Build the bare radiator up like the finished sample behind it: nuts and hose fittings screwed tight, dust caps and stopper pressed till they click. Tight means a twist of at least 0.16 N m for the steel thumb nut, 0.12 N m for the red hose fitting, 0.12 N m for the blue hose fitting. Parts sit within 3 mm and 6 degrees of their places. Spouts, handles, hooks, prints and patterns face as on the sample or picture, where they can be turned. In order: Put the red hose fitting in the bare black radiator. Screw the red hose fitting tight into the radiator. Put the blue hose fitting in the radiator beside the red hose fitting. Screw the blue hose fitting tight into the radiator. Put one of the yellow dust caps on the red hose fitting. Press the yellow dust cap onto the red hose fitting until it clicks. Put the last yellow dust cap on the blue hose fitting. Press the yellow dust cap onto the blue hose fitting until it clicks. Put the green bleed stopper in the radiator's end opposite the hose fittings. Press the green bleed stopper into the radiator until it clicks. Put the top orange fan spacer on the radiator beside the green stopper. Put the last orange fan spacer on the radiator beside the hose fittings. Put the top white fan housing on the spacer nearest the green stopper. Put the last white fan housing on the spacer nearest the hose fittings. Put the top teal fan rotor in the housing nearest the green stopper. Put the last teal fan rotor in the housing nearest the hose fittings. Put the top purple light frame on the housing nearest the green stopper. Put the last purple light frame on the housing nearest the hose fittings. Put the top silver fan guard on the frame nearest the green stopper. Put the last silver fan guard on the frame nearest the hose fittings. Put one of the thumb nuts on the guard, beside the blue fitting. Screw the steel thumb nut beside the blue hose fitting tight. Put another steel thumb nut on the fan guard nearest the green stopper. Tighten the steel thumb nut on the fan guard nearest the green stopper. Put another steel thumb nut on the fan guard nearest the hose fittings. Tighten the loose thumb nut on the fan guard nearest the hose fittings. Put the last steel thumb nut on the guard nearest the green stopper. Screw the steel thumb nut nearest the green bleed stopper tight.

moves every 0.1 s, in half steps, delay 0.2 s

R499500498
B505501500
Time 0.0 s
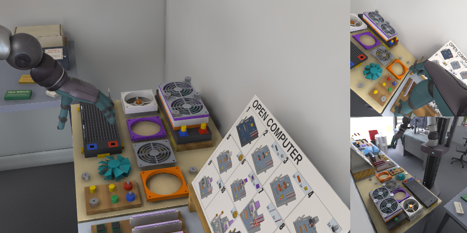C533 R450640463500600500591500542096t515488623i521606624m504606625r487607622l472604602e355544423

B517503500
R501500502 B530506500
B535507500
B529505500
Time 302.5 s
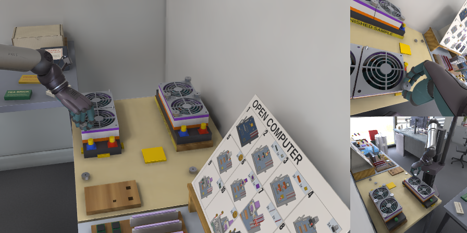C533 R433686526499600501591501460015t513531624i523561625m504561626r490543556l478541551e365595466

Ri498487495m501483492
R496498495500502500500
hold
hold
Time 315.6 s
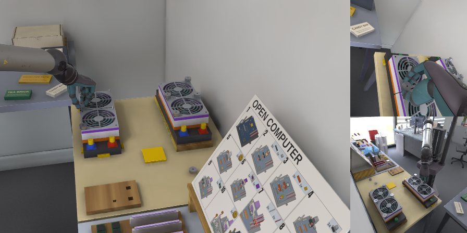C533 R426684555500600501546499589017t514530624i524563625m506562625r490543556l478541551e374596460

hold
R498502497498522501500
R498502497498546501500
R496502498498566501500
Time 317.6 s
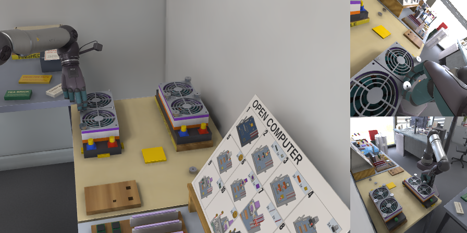C533 R426686555500600501522501403017t514531624i524563625m506562625r490543556l478541551e386612502

hold
hold
hold
hold
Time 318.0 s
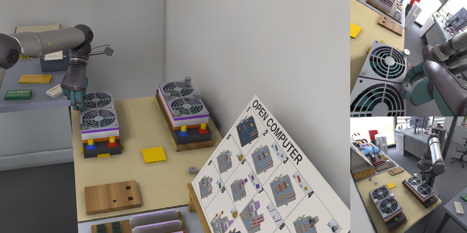C533 R426686555500600500485500401017t515530624i524563625m506561625r490543556l478541551e387616507

R500498497t500507498i499496499m500498499
R500498497500496500500t500501500i500499500m500499500e489500506
R500498497502480499500t500498500i500502500m500502500e477492506
R499498498502456499500t500496500i500504500m500504500
R499498498502420499500t500492500i500508500m500510500r500499501l500499501
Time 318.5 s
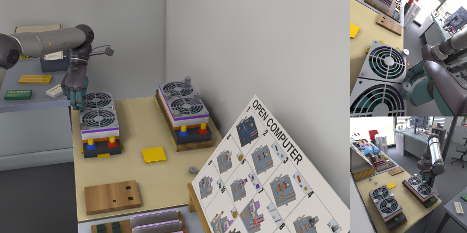C533 R426686555500600500484500401018t515530624i523563625m506561625r490543556l478541551e387616507

R499498498500390500500i500508500m500511500r500500503l500499504
R499496498500370500500i500505500m500507500r500499504l500499503
R499496498500360500500m500502500r500497505l501498504
R499498498499356498500r500497504l501498503
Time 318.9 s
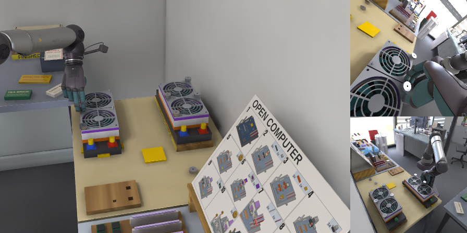C533 R426686555500600501521501402033t515523624i524571626m506570625r490542557l478541553e381612504

R498498497499356498500r500498504l501499503
R498498497499356498500r500500502
R498496497502356499500r500500502l500500502
R498498497502362499500r500500502
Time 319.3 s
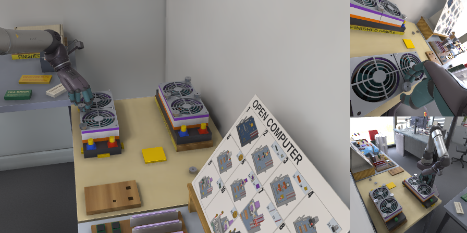C533 R426686555499600500584501446036t515521624i524572626m506573625r490539563l479538557e374602490

R496498498502368499500r500500502l500500501
R498498497502382499500r500501501
R499496498503398500500
R500496497503412500500
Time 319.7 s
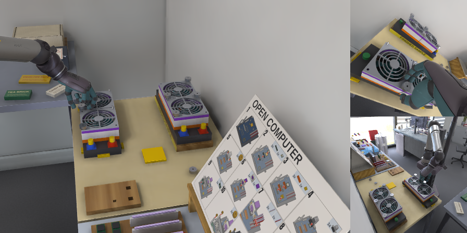C533 R426686555499600499599501513036t515521624i524572626m506572625r490539565l478538559e368596473

R503496498503420500500
R503496498503424498500
R503496498503424498500
R502498496502424499500
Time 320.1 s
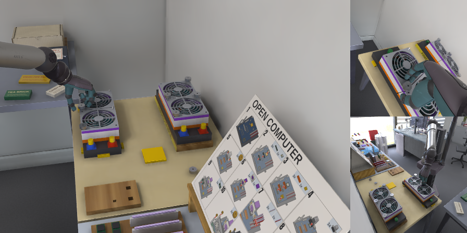C533 R425686555499600499572502569036t515521624i524572626m506572625r490540566l479539559e367595466

R502496499502420499500
R502496499503408500500e582518481
R500496500503394500500
R502496499503378500500
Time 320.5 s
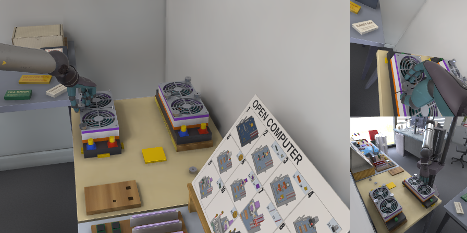C533 R426686555500600499537501593036t515521624i524572626m506572625r490540566l479539559e373596464

R499496498503366500500
R499498498501360502500
R500500497501356502500
R500500497500356500500
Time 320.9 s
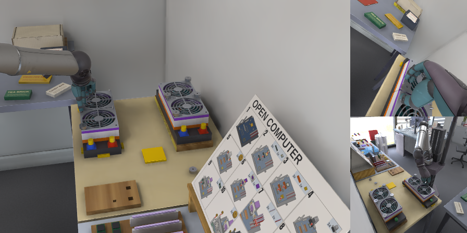C533 R426685556501600499474501597036t515521624i524572626m506572625r490540566l479539559e391601462

R501502494500356500500
R499502496498356501500
R500502497497358500500
R500502497497374500500
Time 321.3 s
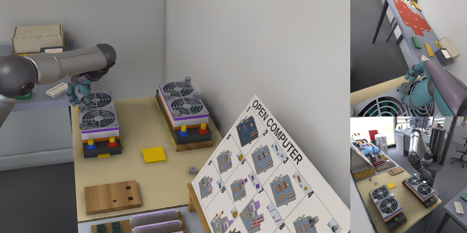C533 R426685556501600501412500548036t515521624i524572626m506572625r490540566l479539559e412615469

R499500498497396500500
R498500497497432500500
R499500498497462500500
R499500498
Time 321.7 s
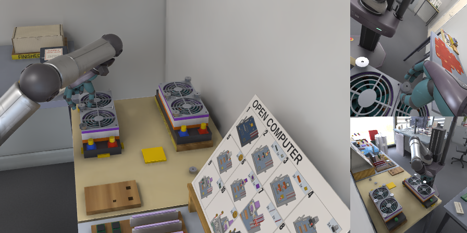C533 R426685555499600501403500477036t515521624i524572626m506572625r490540566l479539559e420626484

R499500498499496498500
hold
hold
Rt500509500i500490500m500491500
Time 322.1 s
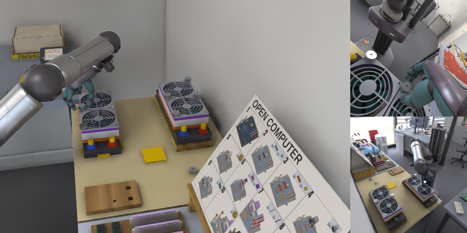C533 R426685555499600500408499461036t515521624i524572626m506572625r490540566l479539559e420628488

R499498498499502498500t500512500i500488500m500488500
R499498498500506497500t500512500i500487500m500488500
R499498498500512497500t500506500i500494500m500495500
R499498496502530499500t500501499i500497499m500500499
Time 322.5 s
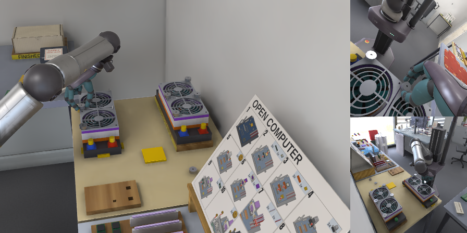C533 R426686555500600500407500462020t515528625i524563626m506563625r490540566l479539559e420628488

R500498497500554500500t501506498i499496498m500498498r500500499
R500498497500586500500t502511497i499495498m500496498r500500497l501501498
R499498498500614500500t502513497i499494498m500495498
R498498497500632500500i499493498m500494498r500500497l501501497
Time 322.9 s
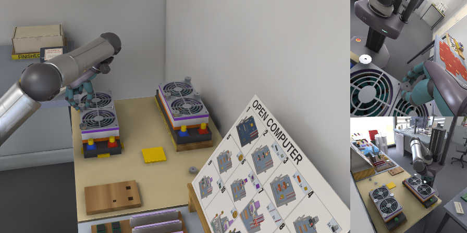C533 R426686555501600499402501481018t514529624i524562626m506562625r490540565l479539559e419626485

R498496497501638502500r500500497
R498496497503642500500i498493498l500500498
R500496497503642500500r500500497l500500498
R499498496502642499500
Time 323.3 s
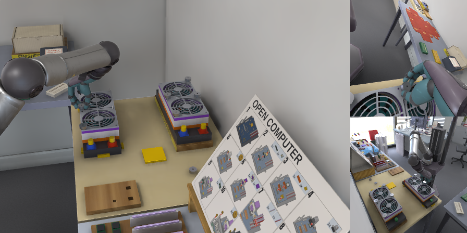C533 R426686555500600498413501550017t514529625i524561626m506561625r490540562l479540556e414616471

R500498497502640499500t503513496r500501497l500501498
R499498496502634499500
R499498496502626499500r500501498l500501498
R498498497502612499500
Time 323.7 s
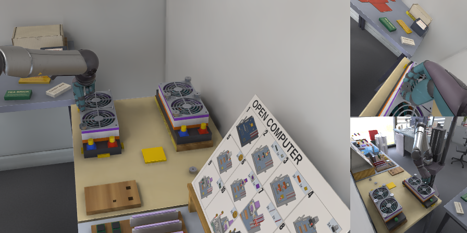C533 R426686555500600498475502597017t514529624i524561626m506561625r490541559l479540553e395603462

R498496497502598499500t503512497r499501498l500501498
R496496498502586499500
R496496498502580499500
R496498498500580500500
